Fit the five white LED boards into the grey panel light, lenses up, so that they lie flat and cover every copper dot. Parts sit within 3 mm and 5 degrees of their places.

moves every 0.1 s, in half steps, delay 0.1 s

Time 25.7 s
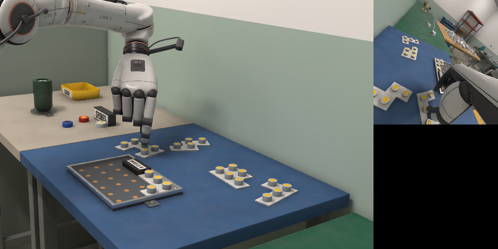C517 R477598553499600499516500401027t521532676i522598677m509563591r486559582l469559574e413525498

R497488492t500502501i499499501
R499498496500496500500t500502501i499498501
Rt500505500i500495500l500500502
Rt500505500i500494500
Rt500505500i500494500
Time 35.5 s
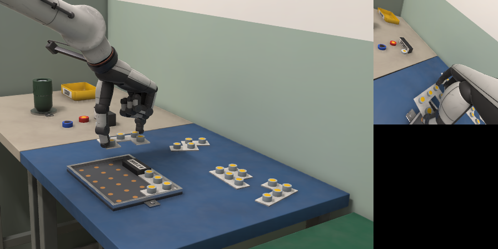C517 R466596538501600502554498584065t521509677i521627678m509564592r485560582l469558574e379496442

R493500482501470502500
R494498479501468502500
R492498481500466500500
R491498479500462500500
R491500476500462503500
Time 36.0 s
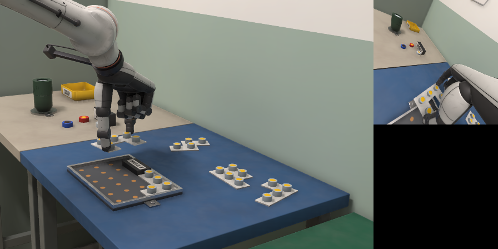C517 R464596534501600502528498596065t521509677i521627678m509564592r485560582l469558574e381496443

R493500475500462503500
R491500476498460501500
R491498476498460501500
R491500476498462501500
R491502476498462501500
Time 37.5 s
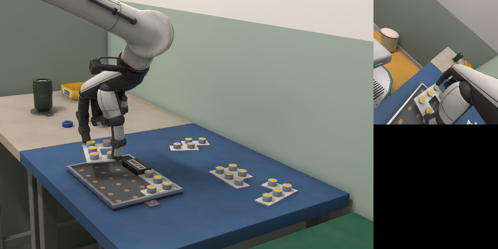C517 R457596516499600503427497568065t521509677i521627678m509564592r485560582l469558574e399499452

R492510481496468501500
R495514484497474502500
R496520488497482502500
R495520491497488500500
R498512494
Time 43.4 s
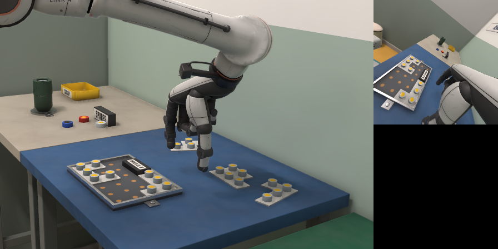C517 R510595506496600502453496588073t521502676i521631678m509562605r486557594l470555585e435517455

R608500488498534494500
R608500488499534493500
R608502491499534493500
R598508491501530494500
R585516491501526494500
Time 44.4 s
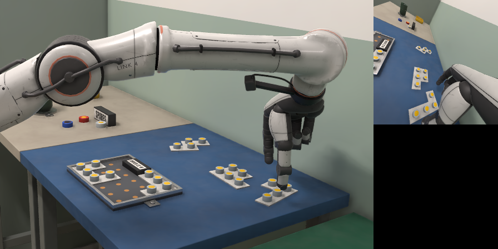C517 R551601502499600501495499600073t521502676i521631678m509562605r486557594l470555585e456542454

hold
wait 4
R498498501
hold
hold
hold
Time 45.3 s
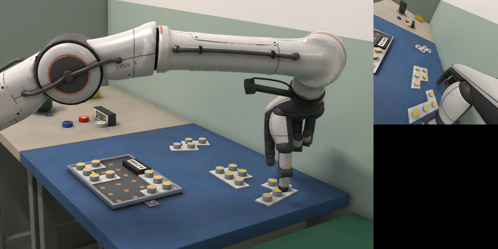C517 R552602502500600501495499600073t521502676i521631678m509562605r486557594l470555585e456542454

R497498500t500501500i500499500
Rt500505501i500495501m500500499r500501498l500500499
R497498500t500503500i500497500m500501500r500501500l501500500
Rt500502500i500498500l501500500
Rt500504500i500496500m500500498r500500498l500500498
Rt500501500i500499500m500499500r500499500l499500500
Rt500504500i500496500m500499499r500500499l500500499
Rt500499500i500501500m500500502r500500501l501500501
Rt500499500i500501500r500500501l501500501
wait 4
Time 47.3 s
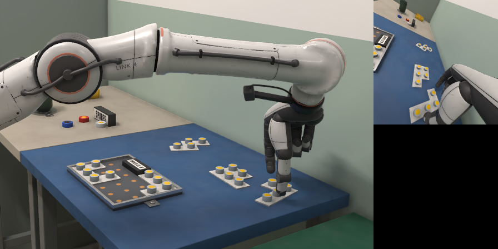C517 R551606501500600501495499600058t521512677i521620678m509562605r486557593l470556584e456541453

R497508500t500501500i500499500m500500501
R497504500t500500499i500499500r501500500
Rt500504500i500496500m500500499r500500499l500500499
Rt500502500i500499500m499500500r500501500l500500501
Rm500500501
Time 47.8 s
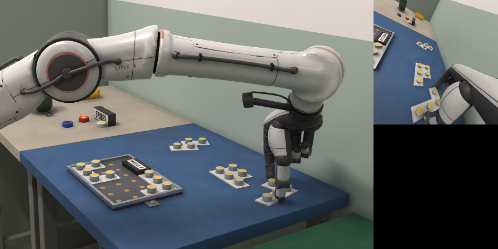C517 R551608501500600501495499600050t521517677i521615678m508562605r486557594l470555585e456541453

Rm500500501r500500501
Rt500502500i500497500
Rt500505500i500495500l500500499
Rt500505500i500495500
Rt500505500i500495500
Rt500504500i500495500
Rt500501500i500498500
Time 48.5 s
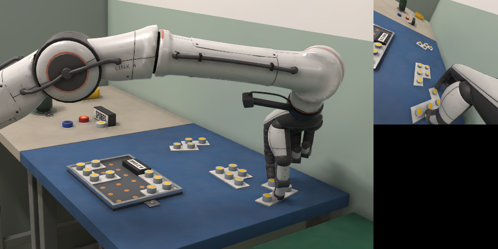C517 R551608501500600501496499600043t521521677i521610678m509562606r486557594l469556584e456541453

Rt500505499i500495499m500500497r500500497l501500498
Ri501494499m500499495r500500496l501501496
Rt500508499i501493499r500500496
Rm500500495r500500496l501501496
Rm500500495r500500496l501501497
R498492501t501507500m500500496r500501496l500501497
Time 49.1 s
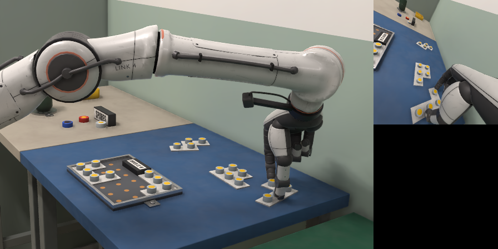C517 R551608501500600501496499600042t521522676i522609678m509561598r486557588l470557579e456541453

R497484500m500500496r500501496l500501497
R497472500
R494462499502502499500m500501497r500501497l500501497
R485458497500508500500
R475458494500516500500m500502498r499502498
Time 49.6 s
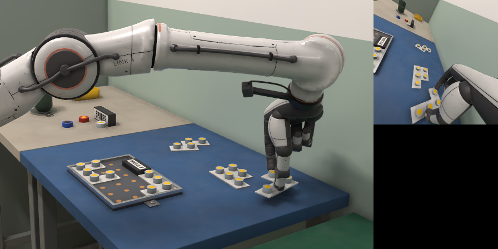C517 R550601501500600501498499600042t522522677i522609678m509562593r486558583l469559574e453537453

R464468493500522500500
R454478491500528500500
R446490490500532500500
R442494488500536500500
R439498487500538500500
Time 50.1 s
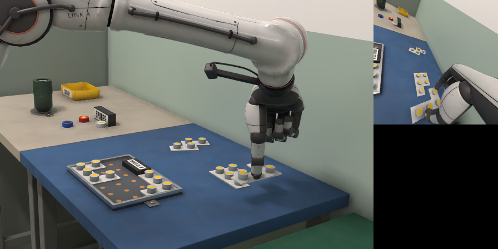C517 R538596499500600501526499597043t522522677i522609678m509564592r485560582l469559574e433515450

R439498487500538500500
R438498490499538498500
R440498489499536498500
R440498489498536501500
R442498488498538501500
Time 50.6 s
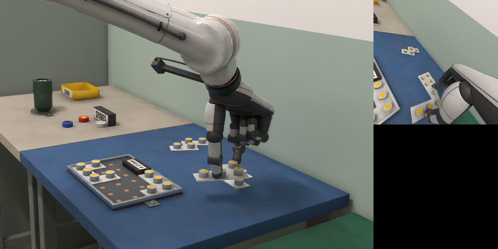C517 R522596496501600501558499581043t522522677i522609678m509564592r485560582l469559574e409502448

R442498488500536500500
R440498489500536500500
R444498488498534501500
R448498490498532501500
R454500491498530501500
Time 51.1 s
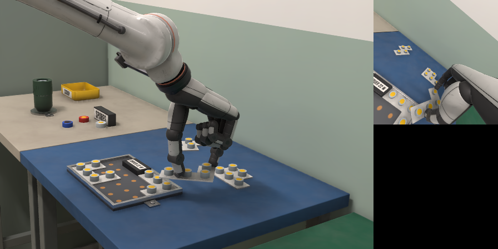C517 R506596493501600502584498554043t522522677i522609678m509564592r485560582l469559574e388497444

R457500491497528500500
R460498491497526500500
R461498493498524501500
R463498492497524502500
R465500492497524502500
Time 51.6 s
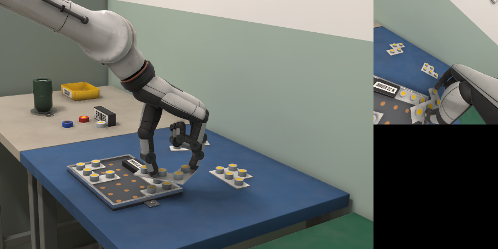C517 R496596491501600501594499535043t522522677i522609678m509564592r485560582l469559574e375497440

R464498493498524501500
R463498492498524501500
R460498491498526501500
R457500491500528503500
R453502489500532503500
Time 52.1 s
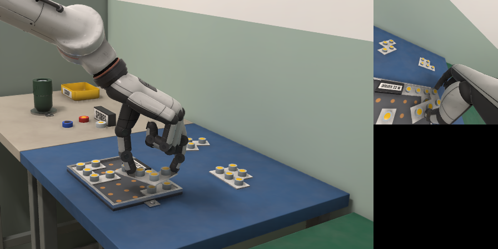C517 R486596489501600501599499511043t522522677i522609678m509564592r485560582l469559574e365498435

R452504487498532501500
R454506491498530501500
R460510491498528501500
R471516492498522501500
R481520495500512503500
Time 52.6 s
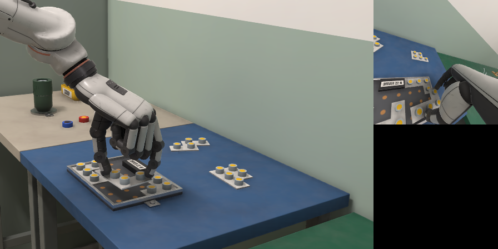C517 R474599486502600501599498484043t522522677i522609678m509564592r485560582l469559574e361499428

R492516499500506503500
R497510500
hold
R499502498500500503500
hold
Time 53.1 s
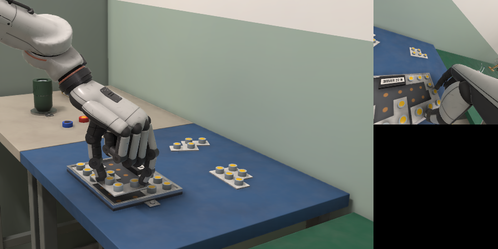C517 R473601486501600501598500482043t522522677i522609678m509564592r485560582l469559574e362499429

hold
hold
hold
R502500499
hold
R502500499
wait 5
R501502502497500500500
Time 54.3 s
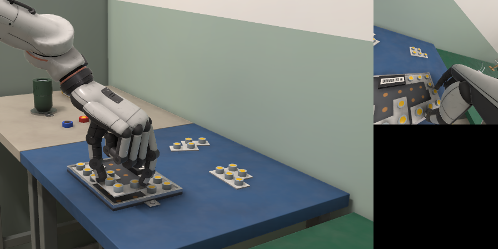C517 R473601486500600501598500482043t522522677i522609678m509564592r485560582l469559574e362499429

R501506502
R503512500498500501500
R503512500
R500510500
R499508498
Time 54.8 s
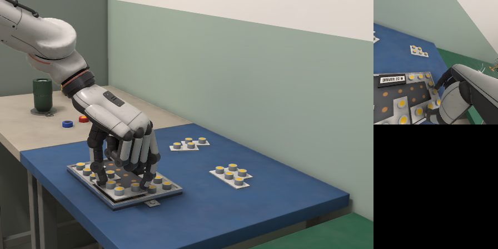C517 R474604486500600499598500482043t522522677i522609678m509564592r485560582l469559574e364498431

R499506496
R501502494
hold
R500500497498500501500
hold
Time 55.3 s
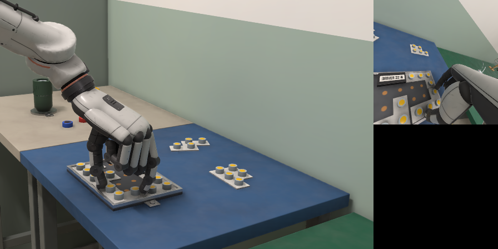C517 R474605486499600499598500482043t522522677i522608678m509564592r485560582l469559574e364498431

hold
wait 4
Rt500504500i500497500
Rt500501500i500500501
Rt500499500i500501500
Rt500498500i500502500
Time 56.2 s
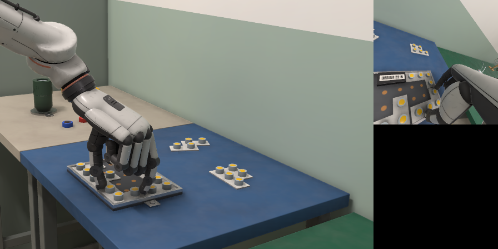C517 R474605486499600498598501482044t522521677i522609679m509564592r485560582l469559574e364498431

Rt500497500
Rt500495500i500506500m500499506r500499503l500499502
Rt500497500m500498509l501496505
Rm500499510r500498509l501497505
Rm500500507l501498505
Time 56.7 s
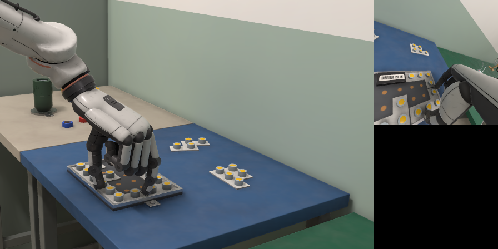C517 R474605486499600498598501482050t522517677i522615678m509562599r486558585l469556578e365498431

Rm500500504r500499506
Rm500500502r500500503l501500502
Rm500500501r500500502l501500503
hold
R500498500r500500501
R500492500
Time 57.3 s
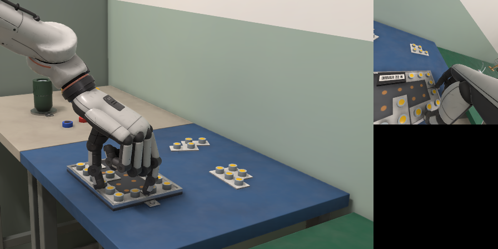C517 R474605486499600498598501482051t522516677i522615678m509562605r486557593l470555584e365498431

R499482498
R503472508500496500500
R510462525500490500500
R521462549500482500500
R533474573500472500500
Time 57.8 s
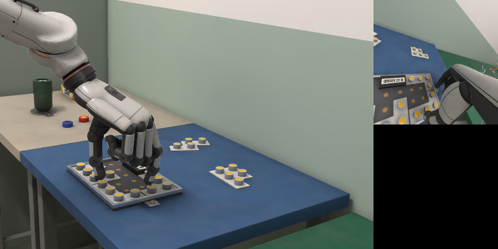C517 R475598489500600498599500487051t522516677i522615678m509562605r486557594l470555584e365498431

R540490588501464502500l500501501
R541498593503462500500
R542498594503462498500
R542498594503462498500
R541498593504462499500
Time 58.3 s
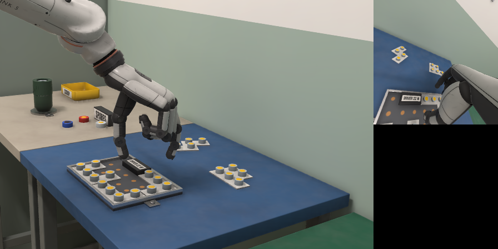C517 R486596514500600497598501520051t522516677i522615678m509562605r486557594l470556585e381496443

R541498593504462499500
R541498593504464499500
R541498593504464499500
R541498590504464499500
R540498588506464498500
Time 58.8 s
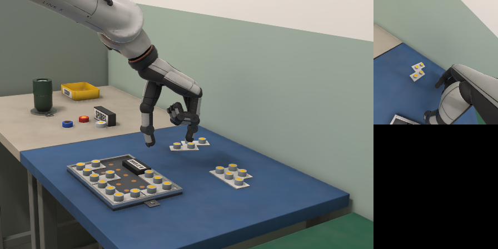C517 R497596539500600498585501553051t522516677i522615678m509562605r486557594l470556585e397500457

R539500587506464498500
R537500585504466499500
R536504581504468499500
R532514572504470499500
R522520554504478499500
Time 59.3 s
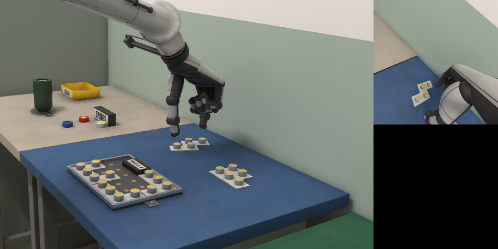C517 R509598564501600498562501579051t522516677i522615678m509562605r486557594l470556585e414509471

R513524533504488499500
R507520515504494499500
R502514503
hold
R499500498
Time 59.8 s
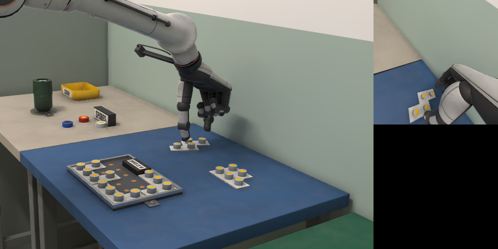C517 R511602569501600500557500582051t522516677i522616678m509562605r486557594l470556585e418512474

hold
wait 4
R499496498
hold
hold
hold
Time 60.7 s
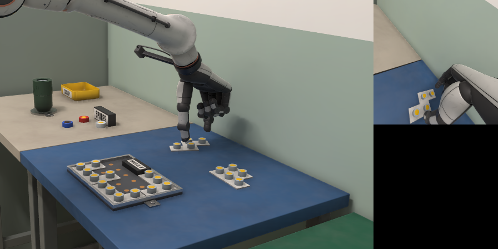C517 R511602569501600500557499582051t522516677i522616678m509562605r486557594l470556585e418512474

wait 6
R499504498
R499508498
R500514497501500502500
R500516497
R500516497
R499512498
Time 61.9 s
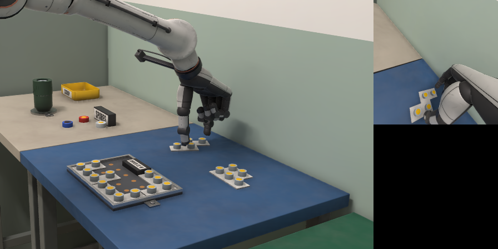C517 R511606569500600500557500582051t522516677i522616678m509562605r486557594l470556585e419513475

R499508498
R499504498
hold
hold
R500500497t500503500i500497500
Rt500505500i500495500
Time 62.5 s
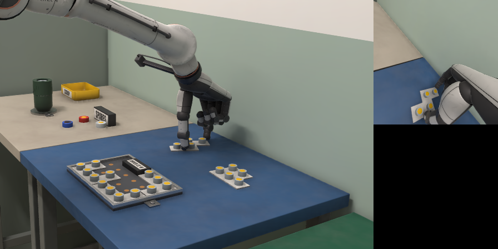C517 R511608569500600501557499582051t522517677i522615678m509562605r486557594l470556585e419513475

Ri500495500
Rt500505500i500495500
Ri500499500
Rt500504500i500501500
Rt500503499i500496499r500500499l501500499
Rt500505499i501492499m500500496r500500496l501500496
hold
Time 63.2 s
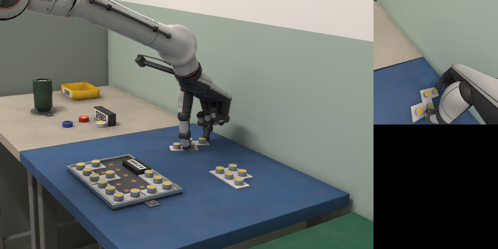C517 R511608569500600500557499582043t522522677i521610678m509562605r486557593l470556584e419513475

R499498498t500506500m500500495r500500496l501501496
Ri500493500m500500495r500500496l501501496
R499492498r500500496
R499484498m500500496r500501496l500501497
R498472497m500500496r500501496l500501497
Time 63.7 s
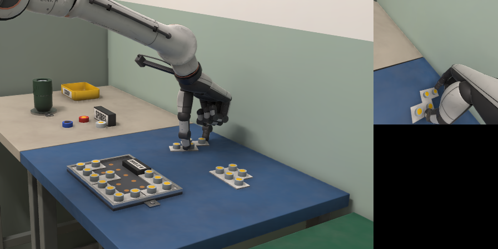C517 R511607569500600500557500582042t522522677i521609678m509562596r486557586l470557577e419513475

R495462494502498499500
R483456482502494499500t500507499m500501497r499502498l500501498
R469458468501492502500
R454468452500488503500
R441478439500484503500m500500499r500502499
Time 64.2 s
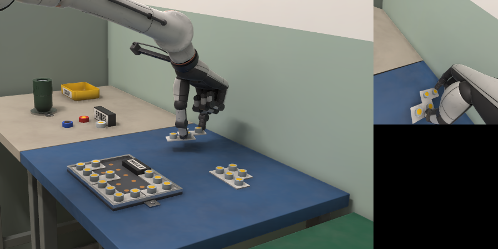C517 R506598564501600501553498585043t522522677i521609678m509563592r486559583l469559575e412507468

R431490430500480503500
R426496423500478503500
R424500420501478504500
R422500421499478506500
R426502423498478504500
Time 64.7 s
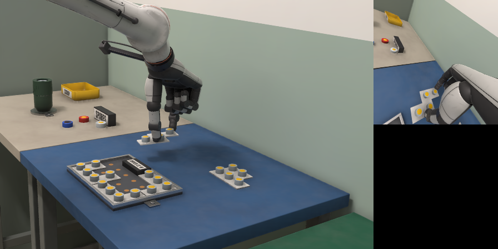C517 R487596545500600503536497593043t521522677i521609678m509563591r486561582l469559574e397499454

R427504425498478504500
R434508433498480507500
R446512446498484507500
R462518462498488504500
R476518476497492502500
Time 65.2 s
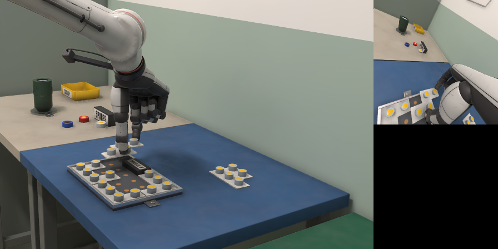C517 R470598528498600503520498598043t521522677i521609678m509563591r486561582l469559574e385497445

R488514489
R496508495
hold
hold
hold
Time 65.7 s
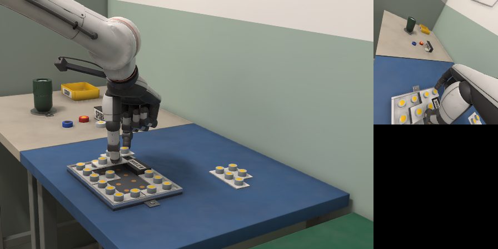C517 R468601526497600501518499598043t521522677i521609678m509563591r486561582l469559574e385497445

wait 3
R500502500501500502500
R500506500
R502510499501500502500
R502514499
R502514499
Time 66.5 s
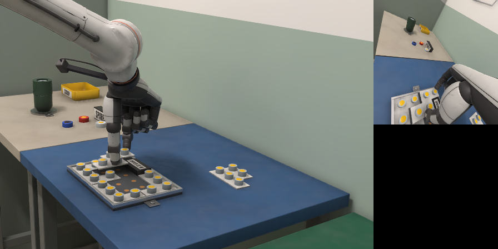C517 R468603526496600502518499598043t521522677i521609678m509563591r486561582l469559574e387497446

R499510498
R499504498502500499500
R498502501503500498500
hold
R497500500503500500500
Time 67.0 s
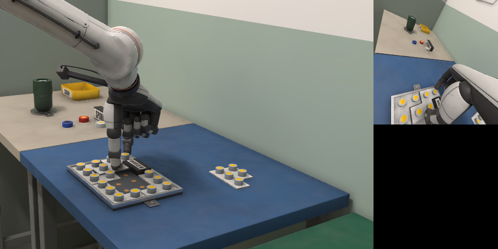C517 R468605527497600503518498598043t521522677i521609678m509563591r486561582l469559574e387497446

R499500498503500500500
R499500498502500499500
R499498498
R499498498502500499500
hold
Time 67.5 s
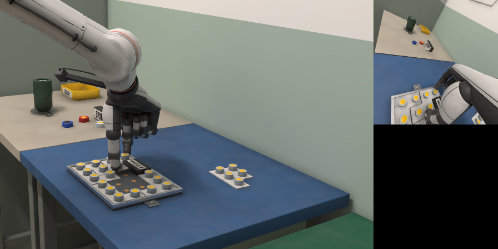C517 R468605527497600505518496598043t521522677i521609678m509563591r486561582l469559574e387497446

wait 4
Rt501503500i500497500
Rt499500500i500499500
Rt500499500i500501500
Rt500498500i500502500
Rt500498500i500502500
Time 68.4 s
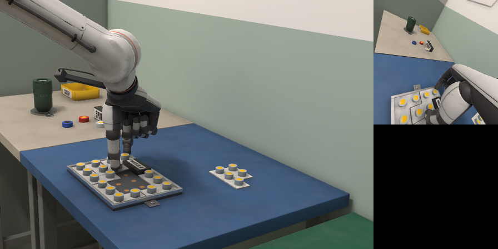C517 R468605527497600505518496598045t521520677i521610678m509563591r486561582l469559574e387497446

Rt500497500i500503500
Rt500497500i500506500m500499506r500497504l501498503
Ri500505500m500500509r500498506l501497505
Rm500500509r500500506l500499503
Rm500500507r500500505l500499502
Rm500499505l500500502
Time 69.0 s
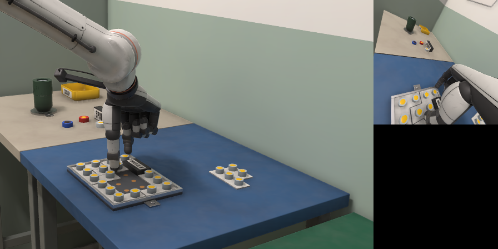C517 R468605527497600505518496598051t521517677i521616678m509562602r486559589l469556579e387497446

Rr500500503
Rr500500503l501500502
Rl501500502
R499492498r500499502l501500502
R499482498r500499501l500500503
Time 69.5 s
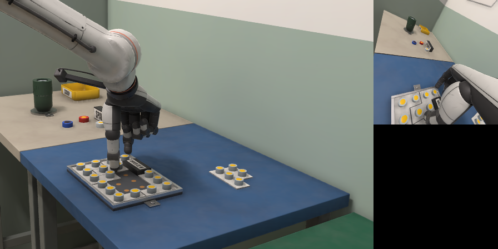C517 R468605527497600505518496598051t521517677i521616678m509561605r486558593l470556582e387497446

R506470498500504500500m500500501
R514458499500512500500
R526456497500520500500
R537470496500530500500
R546486497499536498500
